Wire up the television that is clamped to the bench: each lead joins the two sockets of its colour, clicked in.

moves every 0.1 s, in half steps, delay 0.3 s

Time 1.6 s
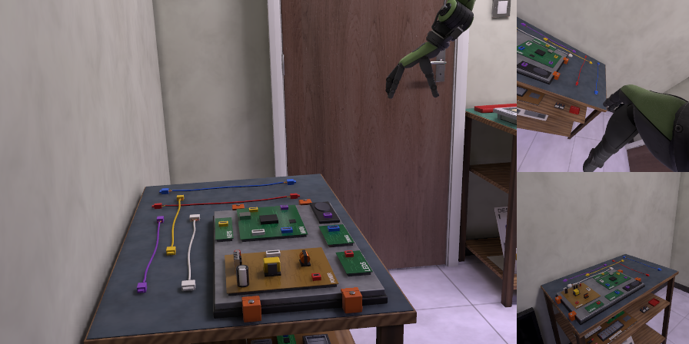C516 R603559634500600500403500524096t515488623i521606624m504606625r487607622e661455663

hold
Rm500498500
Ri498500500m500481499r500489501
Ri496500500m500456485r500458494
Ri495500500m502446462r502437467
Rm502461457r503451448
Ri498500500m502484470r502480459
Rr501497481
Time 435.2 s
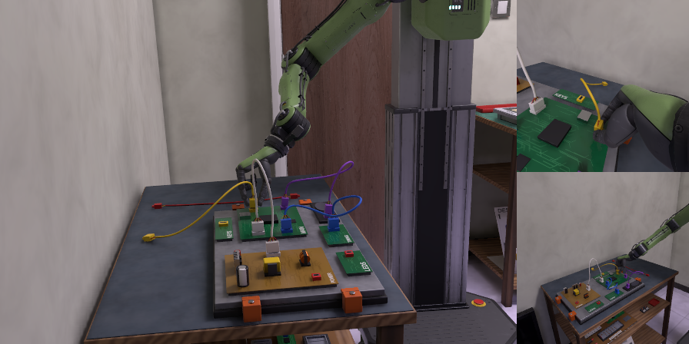C516 R492610574497591458401491489006t517532624i515560626m507545562r490543556e530539663

hold
hold
hold
hold
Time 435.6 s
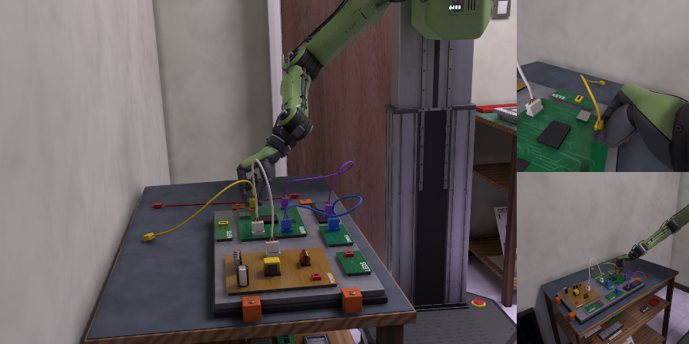C516 R493610574494591460401491494006t517532624i517560626m507545562r490543556e531540662

hold
R500504500510500503500
R500504500517500506500
R498502500514502504500
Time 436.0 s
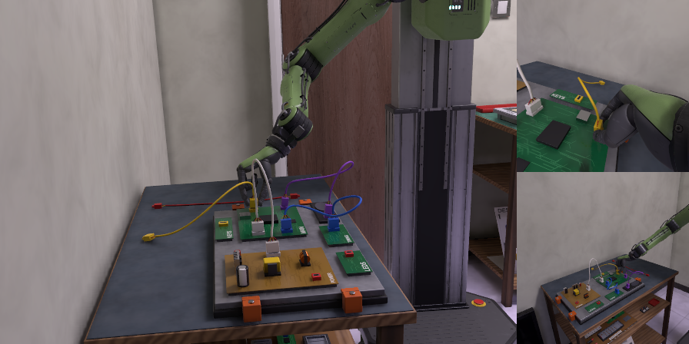C516 R493610574494591460401491494006t517532624i518560626m507545562r490543556e531540662

R498500502506504501500
R498500502502504500500
R496498502502504500500
hold
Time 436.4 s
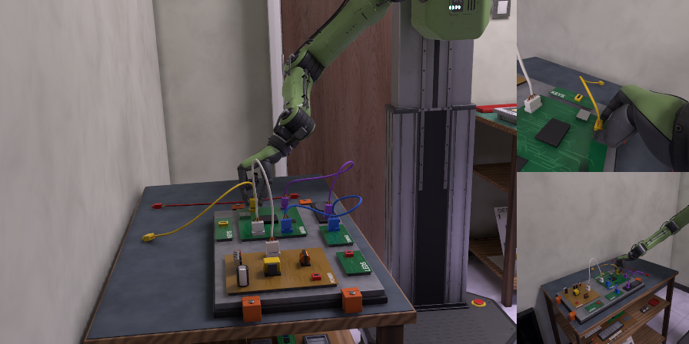C516 R493610574492594466401489494006t517532624i518560626m507545562r490543556e532542660

R496498502500502500500
hold
hold
hold
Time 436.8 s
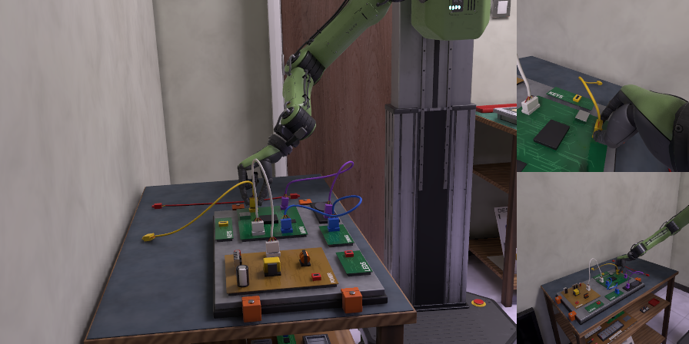C516 R492609574491594467401489496006t516531624i518559626m507545562r490543556e532542660

hold
hold
R500486502494502499500t503518494
R500468504484504500500
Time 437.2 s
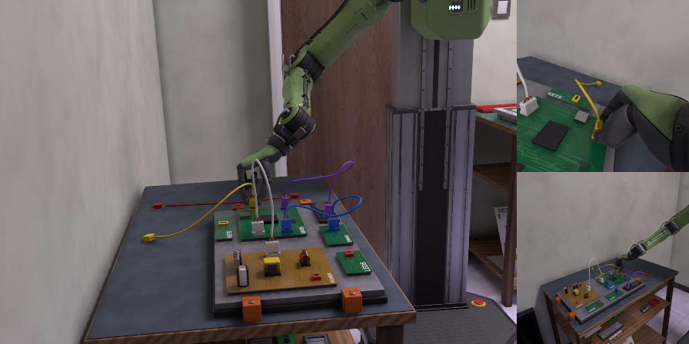C516 R492609574491594467401489497006t515532624i518559626m507545562r490543556e532542660

R500444504474504499500
R500430504468504496500
R502438502472502495500
R504458500482500496500
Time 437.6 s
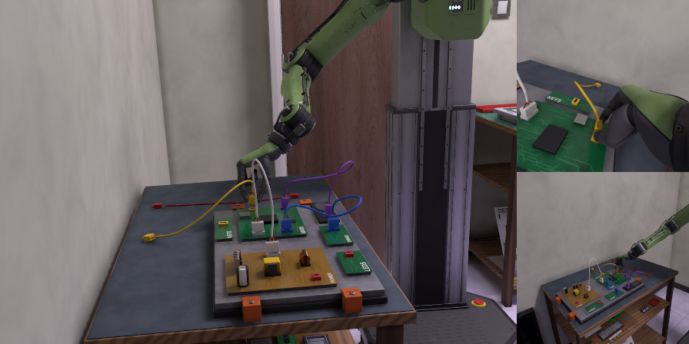C516 R492605574490591461401489500006t515531624i518559626m507545562r490543556e528536663

R502480500
hold
hold
Rt504519494
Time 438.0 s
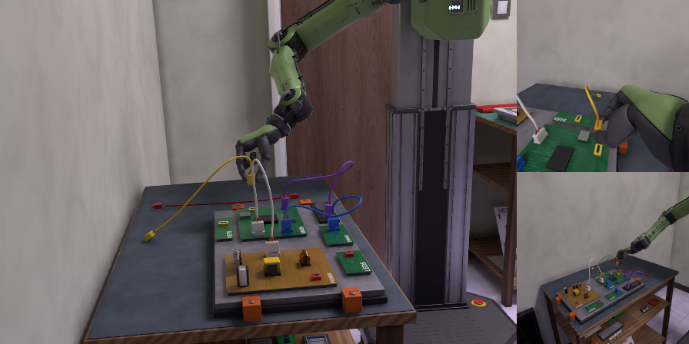C516 R492594574491584446400491502006t516531624i518559626m507545562r490543556e520524666

hold
hold
hold
R500502500
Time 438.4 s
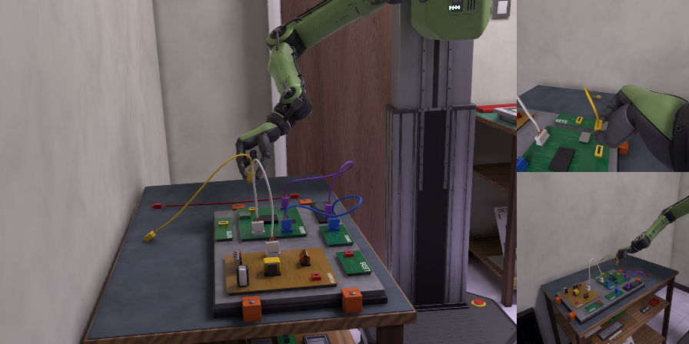C516 R492593574491584446400491502006t516531624i518559626m507545562r490543556e520524666

R500514500e502518500
R500532500e504536500
R502548500e504550500
R500554500e504556500
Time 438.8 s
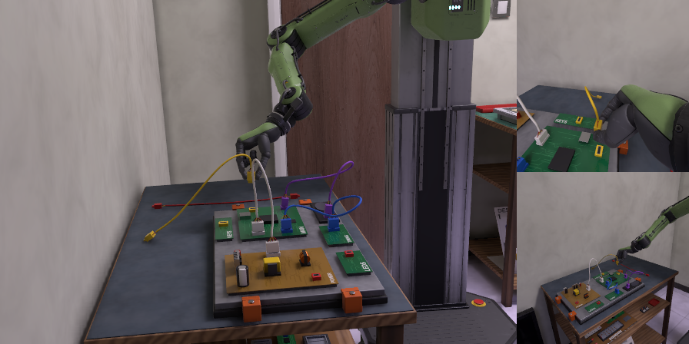C516 R492594574491584446400491502006t517531624i518559626m507545562r490543556e521525666

R500552500e502552500
R502542500e498542500
R502526500e494526499
hold
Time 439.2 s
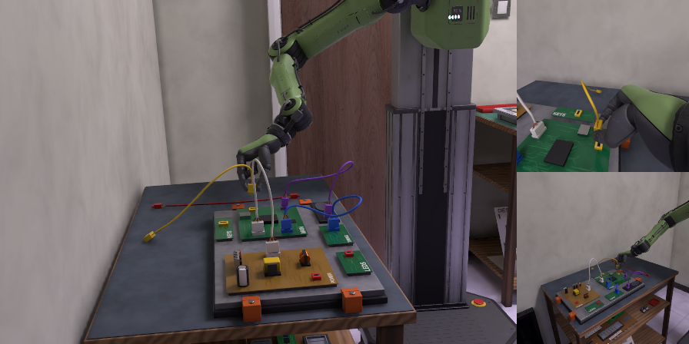C516 R492604574492584447400492503006t517531624i518559626m507545562r490543556e521536666

R500500500
hold
hold
hold
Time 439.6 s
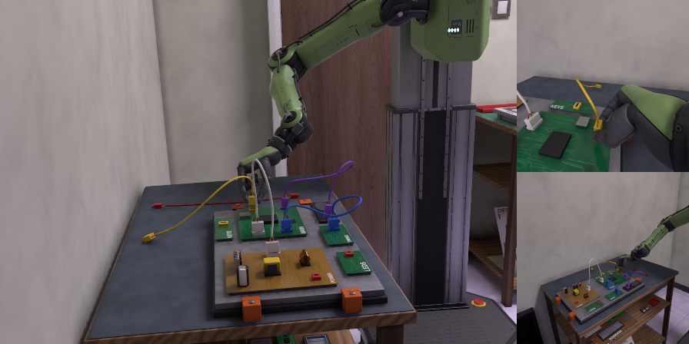C516 R492608574491584446400491502006t517531624i518559626m507545562r490543556e520539666

hold
hold
R502502502500496500500
R502506504502490500500t504519494
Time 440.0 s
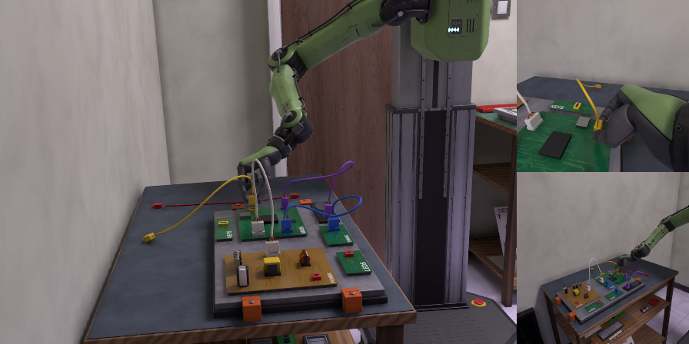C516 R492608574491584446400491502006t517531624i518559626m507545562r490543556e521539666

R500506504
R500506500
hold
R500502498500500500500
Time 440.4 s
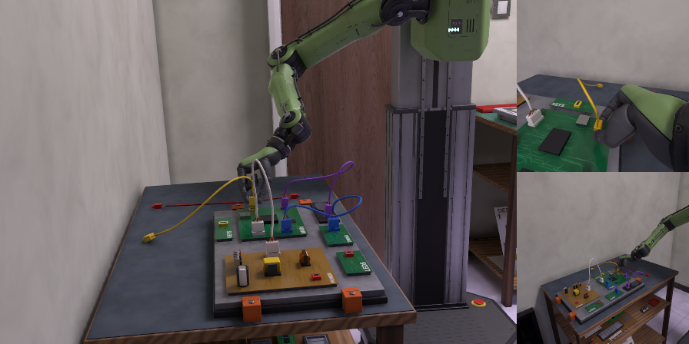C516 R492609574494584447400491498006t518531624i518559626m507545562r490543556e520538666

R500502498
hold
R500502496500498500500
hold
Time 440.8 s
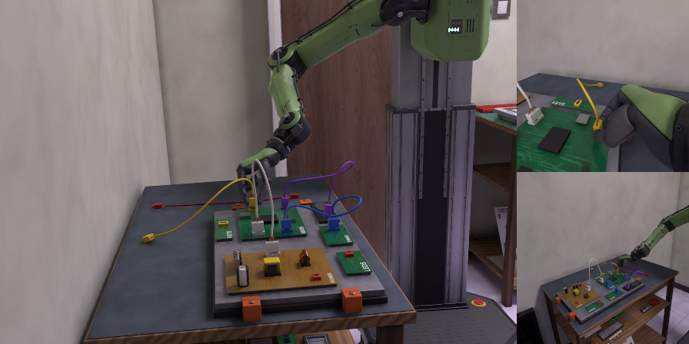C516 R492610574494584447400492498006t519531624i518559626m507545562r490543556e520538666

R500504498500496500500
R502504500500494500500
R502502500500496500500
R502502500500502500500t501518494
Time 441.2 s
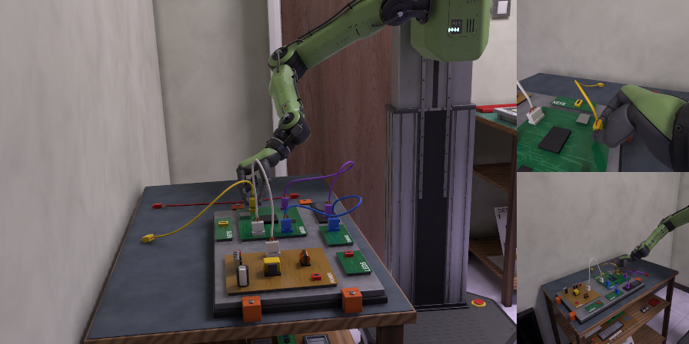C516 R492610574495585447400492496006t519531624i518559626m507545562r490543556e520539666

R504504498500508500500
R506504499500510500500
R506504499500504500500
R502504498500498500500
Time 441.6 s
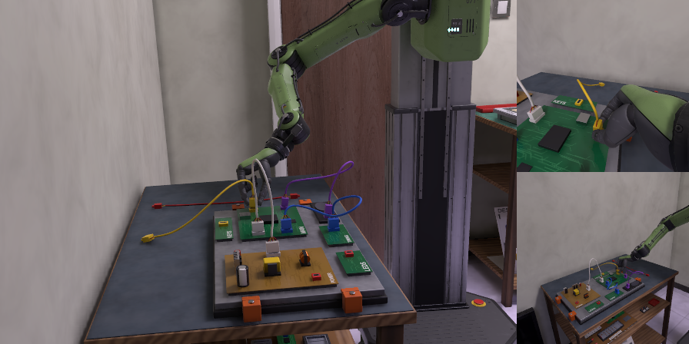C516 R492610574495585447400492496006t519531624i518559626m507545562r490543556e520538667

R502504498500496500500
hold
hold
R500502498500494500500
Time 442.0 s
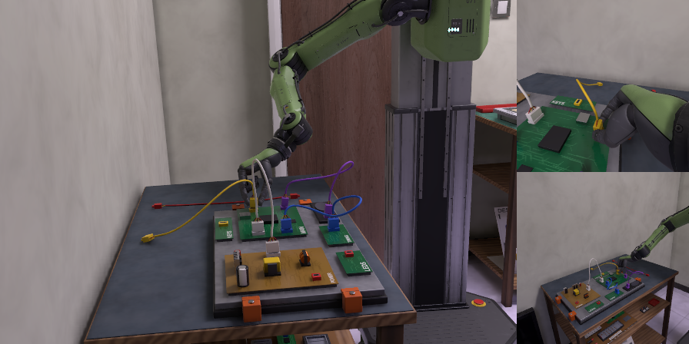C516 R493610574494585447400492498006t519531624i518560626m507545562r490543556e521540666

R500502498500488500500
R500502498500486500500
R500502500500486500500
R498502498500486500500
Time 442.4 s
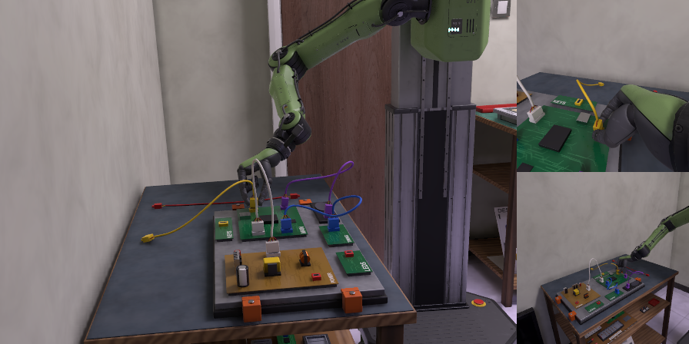C516 R493610574496585447401492494006t519531624i518560626m507545562r490543556e520538667

R498504498502488500500
R500504498502492500500
R500504500
R500506500500502500500
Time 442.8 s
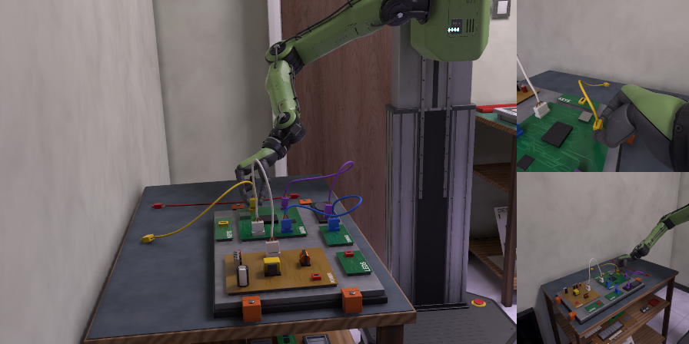C516 R492610574501585448401492485006t519531624i518559626m507545562r490543556e518535667

R502506500500508500500t500518494
R502506500498508500500
R500506498498506500500
hold
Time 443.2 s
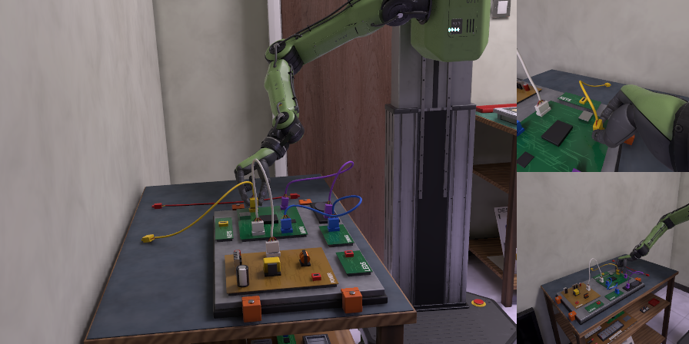C516 R492610574501585448401491485006t519531624i518559626m507545562r490543556e518534667

R500506500
R500506500500500500500
hold
hold
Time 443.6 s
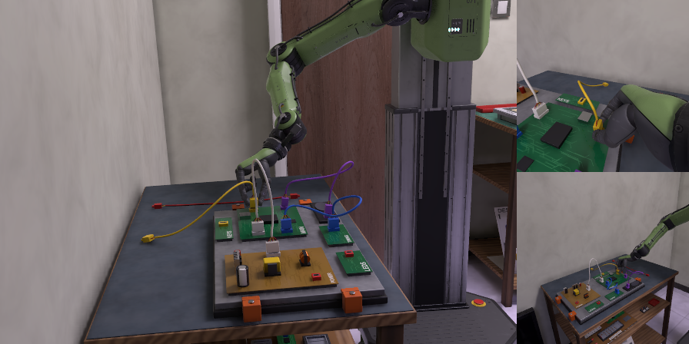C516 R492610574499585447401492489006t519532624i518560626m507545562r490543556e519536667

hold
R500504500
R498502500500502500500
hold
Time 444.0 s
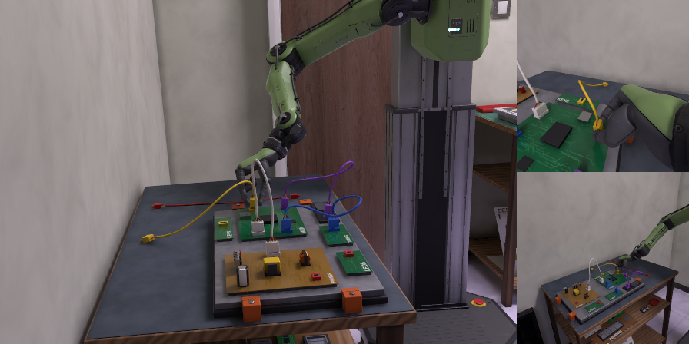C516 R492610574499585447401492489006t519532624i518560626m507545562r490543556e519536667

R498502498500504500500
hold
R496502498
R496502500500500500500
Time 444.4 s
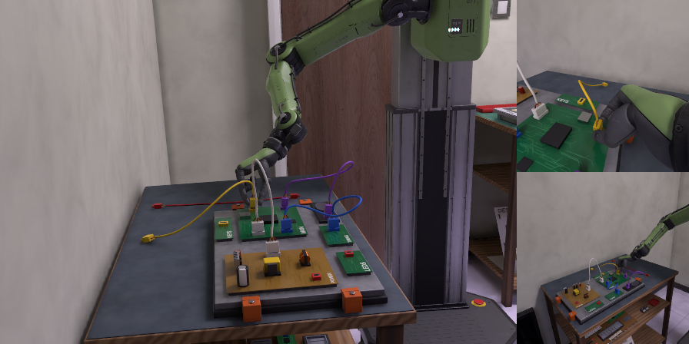C516 R492610574498585447401492490006t518531624i518559626m507545562r490543556e519536667

R496502500
hold
hold
hold
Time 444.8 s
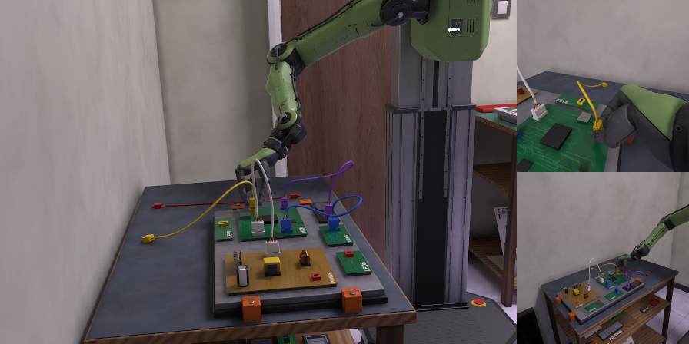C516 R492610574498585447401492490006t518531624i518559626m507545562r490543556e519536667

hold
R496502500500502500500
hold
R496502500500504500500
hold
R496502498
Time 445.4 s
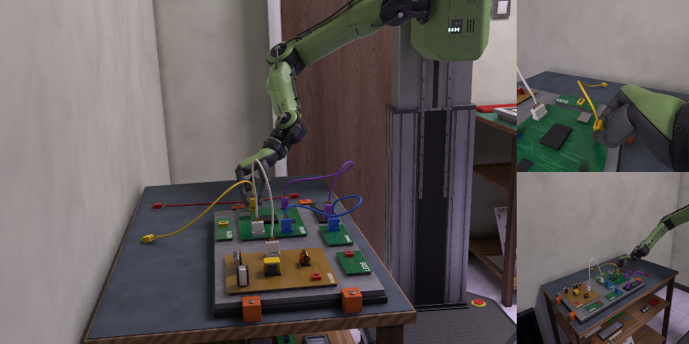C516 R492610574498585447401492491006t518531624i518559626m507545562r490543556e519536667

hold
R494502499
R496502500500500500500
hold
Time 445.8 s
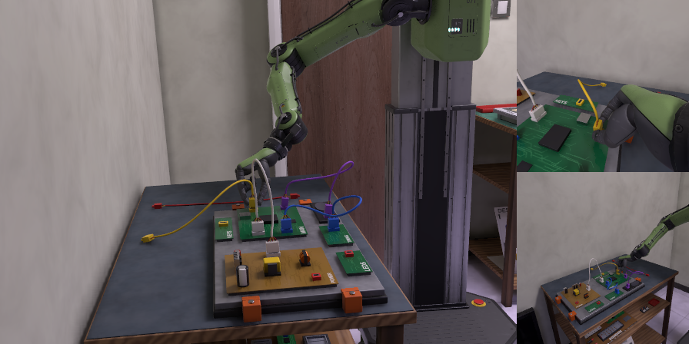C516 R492610574497585447401492492006t518531624i518559626m507545562r490543556e520537667

hold
hold
hold
hold
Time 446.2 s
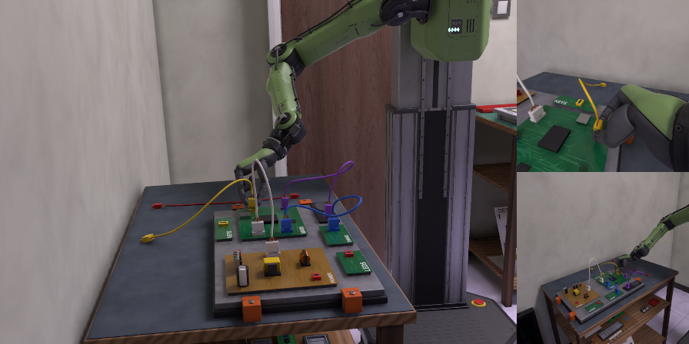C516 R491610574497585447401492492006t518531624i518559626m507545562r490543556e519537667

R500502498
hold
R500502498
R500502498
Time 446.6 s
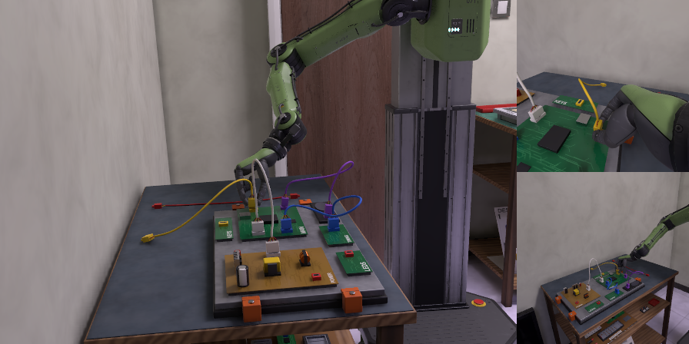C516 R491610574497585447401492492006t518531624i518559626m507545562r490543556e519537666

R500502496
hold
hold
hold
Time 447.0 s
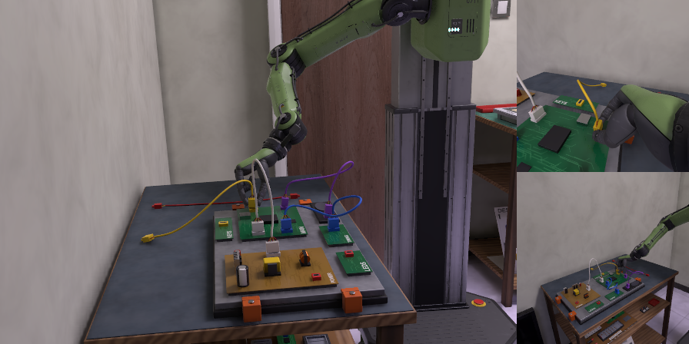C516 R492610574497585447401492492006t518531624i518559626m507545562r490543556e520537666

hold
hold
R502502498
hold
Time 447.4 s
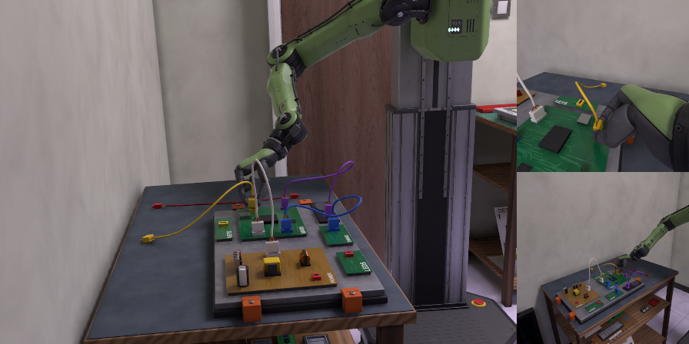C516 R492610574497584447401492492006t518531624i518559626m507545562r490543556e520537666

R502502498
R504502498
hold
hold
R504502498
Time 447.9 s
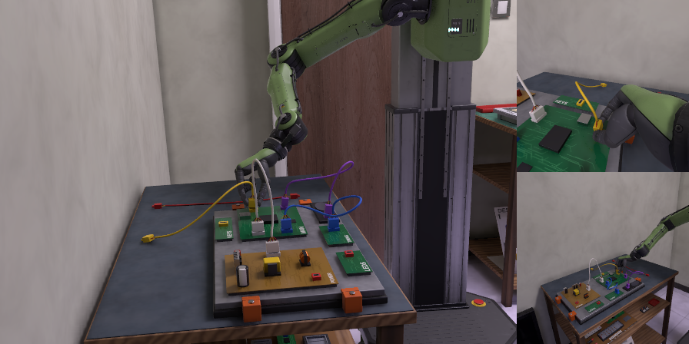C516 R492610574497585447401492492006t517531624i518559626m507545562r490543556e520537666

hold
hold
R504504498
hold
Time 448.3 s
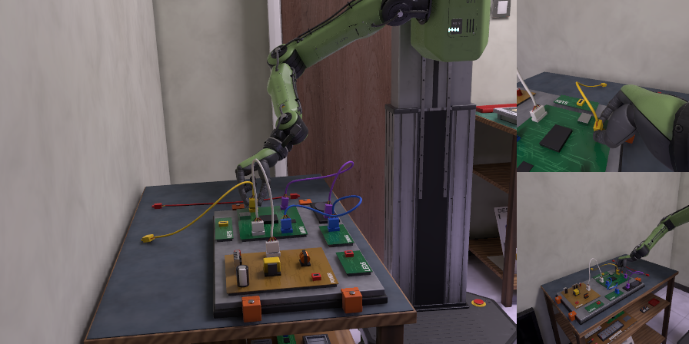C516 R492610574497585447401492492006t517531624i518559626m507545562r490543556e520538666

hold
hold
hold
hold
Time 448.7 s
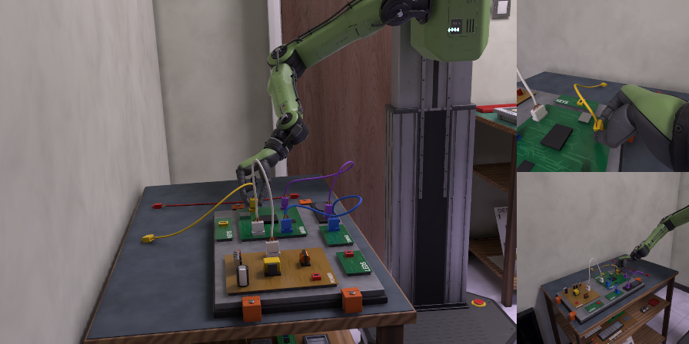C516 R493610574497585447401492492006t516531624i518559626m507545562r490543556e520538666

R502504500500502500500
R502504502
R502504502500504500500
hold
R502504500500504500500t504518494
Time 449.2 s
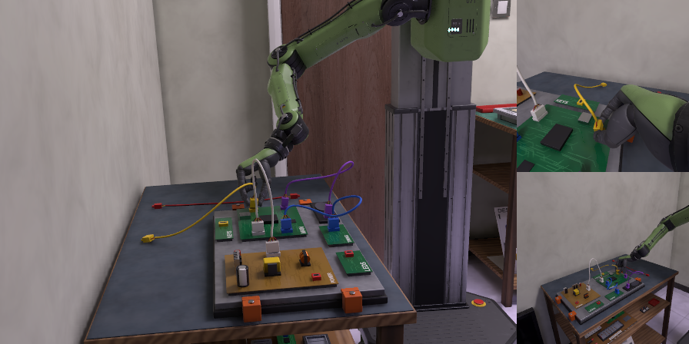C516 R493610574496585447401492493006t516531624i518559626m507545562r490543556e520538666

hold
R502504500
hold
hold
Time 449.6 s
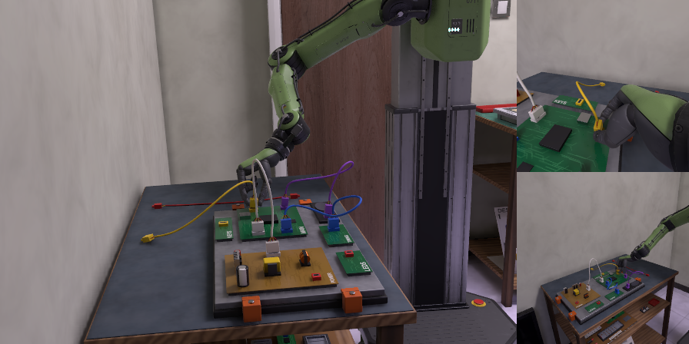C516 R492610574495585447400492496006t517531624i518559626m507545562r490543556e521539666

hold
R502504500500498500500
R502504500500496500500
R504504498500496500500
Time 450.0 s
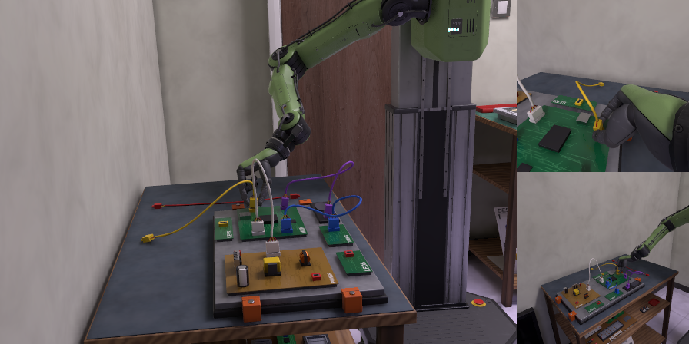C516 R492610574495585447400492496006t518531624i518559626m507545562r490543556e521539666

R504504498500496500500
R504504498500496500500
R504502498500496500500
hold
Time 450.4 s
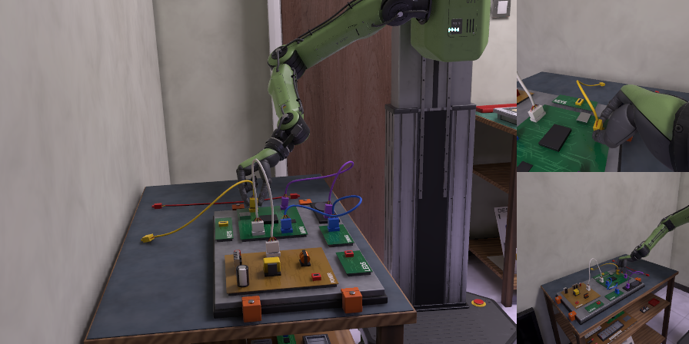C516 R492610574496585447401492494006t518531624i518559626m507545562r490543556e520538667

R504504500500498500500
hold
hold
hold
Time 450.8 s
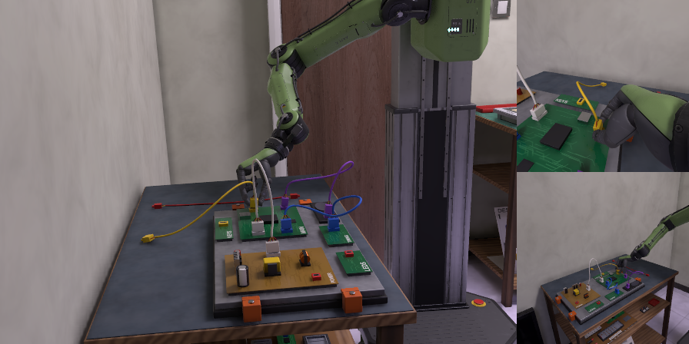C516 R493610574497585447401492492006t518531624i518559626m507545562r490543556e520537667

hold
hold
R502504500498500498500
R502504500494500495500
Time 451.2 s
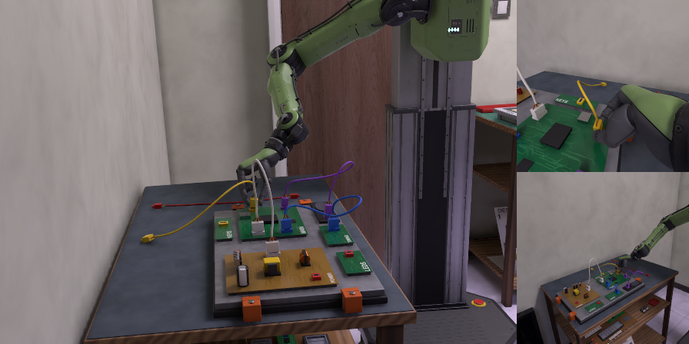C516 R493610574497585447401492492006t518531624i518560626m507545562r490543556e520537667

R500504500493500493500
R500504500493500493500
R500504500495500493500
R500504498496500496500
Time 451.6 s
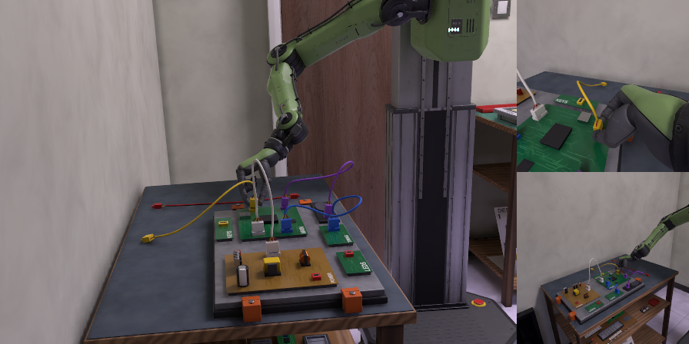C516 R493610574499584445401493492006t518531624i518560626m507545562r490543556e519536667

hold
R500504498
hold
hold
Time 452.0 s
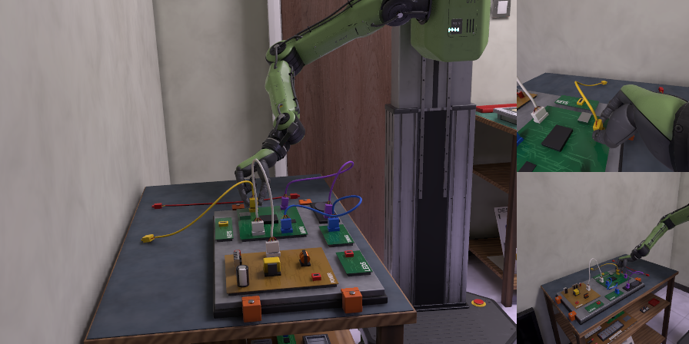C516 R492610574501582443400497493006t518531624i518559626m507545562r490543556e519535667

hold
R502504498
hold
hold
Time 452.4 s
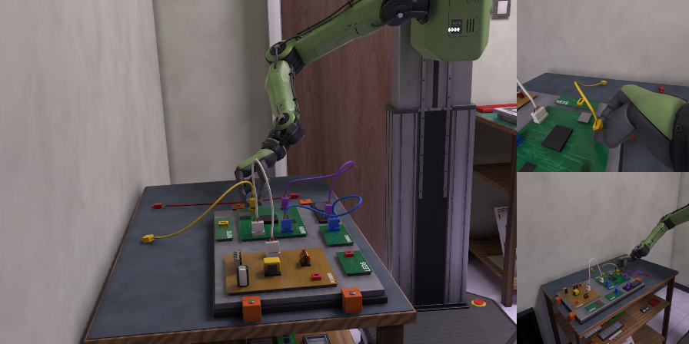C516 R492610574502582443400497493006t519531624i518559626m507545562r490543556e519535667

hold
hold
R502502498502500502500
R502502498506498505500
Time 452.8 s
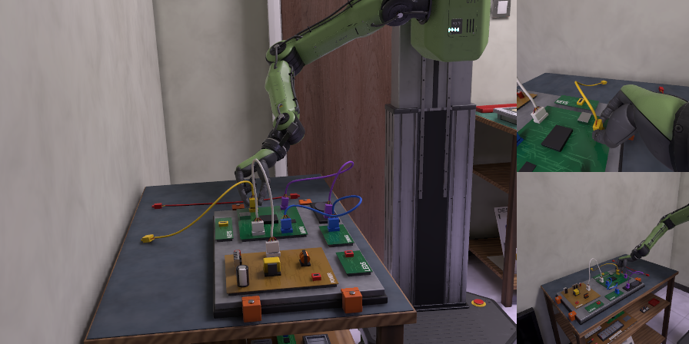C516 R492610574501582443400497493006t519531624i518559626m507545562r490543556e519535667

R502500496507498507500t500518494
R502500498507498507500
R500500498506498505500
R500500498504498504500
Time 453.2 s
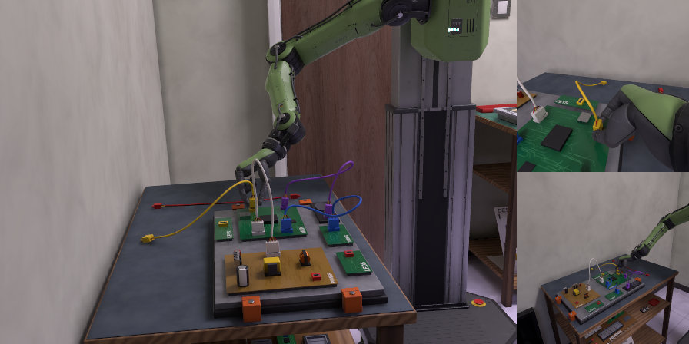C516 R492610574500583444400495492006t519531624i518559626m507545562r490543556e519536667

R498502498
hold
hold
hold
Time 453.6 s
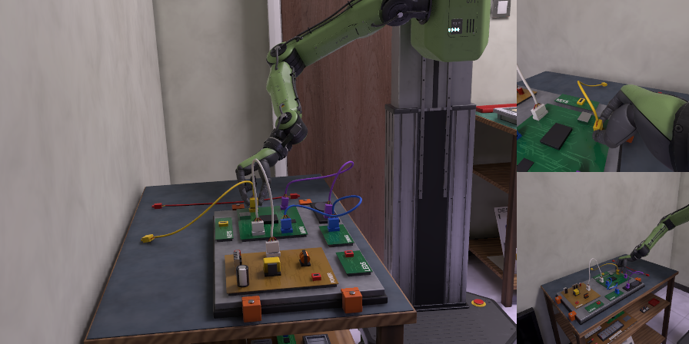C516 R492610574498585447401491491006t518531624i518559626m507545562r490543556e519537667

R500504500t502522492i502476489m500500501
Rt504534485i505466481
R500506500502500502500t504536483i506464479
R500508500504498502500t503536483
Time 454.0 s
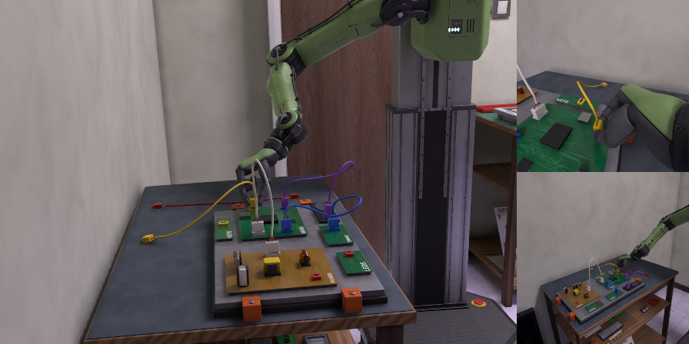C516 R492610574498585447401491491006t518531624i518559626m507545562r490543556e520537667

R500510500506496503500
R500510500506494503500i508464479
R500512500506496503500
R500514500506496503500t498535484m500500499
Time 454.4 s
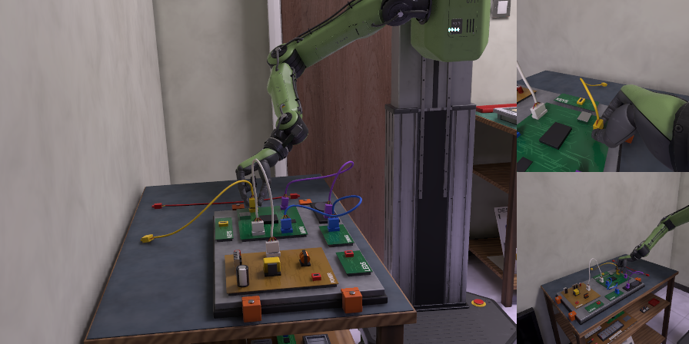C516 R492610574497586449401490490005t521532624i516559625m507545563r490543556e520538667

R500516500506496503500
hold
R500516500t499535482
hold
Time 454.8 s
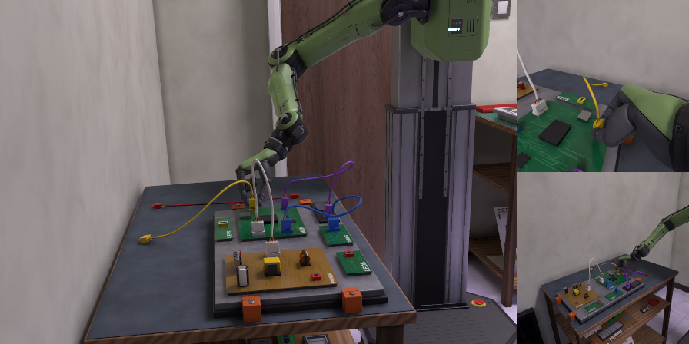C516 R492611574496587451402488487004t522533624i516559625m507545563r490543556e520538666

hold
hold
hold
hold
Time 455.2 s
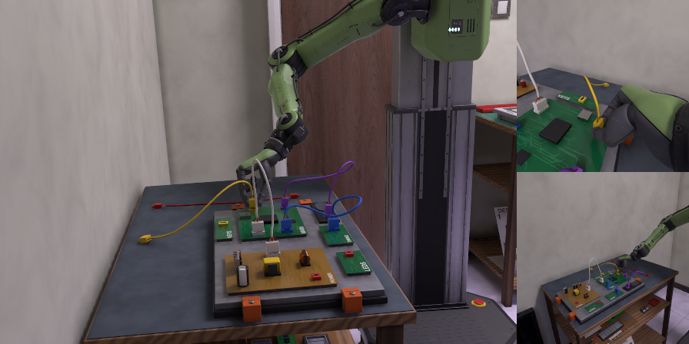C516 R493611574496588452402488485003t523535623i515560625m507545562r490543556e520538666

hold
hold
Rt497533484
hold
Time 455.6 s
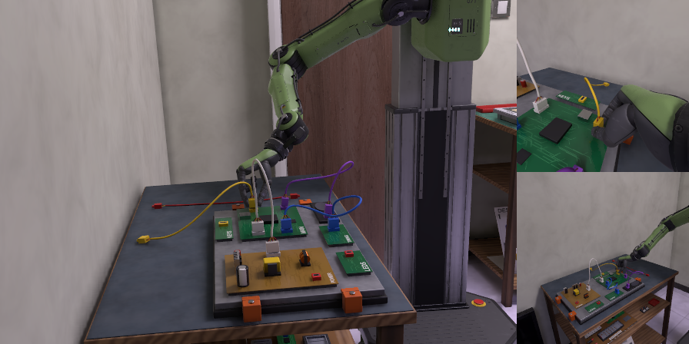C516 R493611574496588452402488485003t523535623i515561626m507545562r490543556e520538666

R498514500504496500500t497532485i508463480
R498514500506490503500
R498514500507486505500
R498514500507486505500
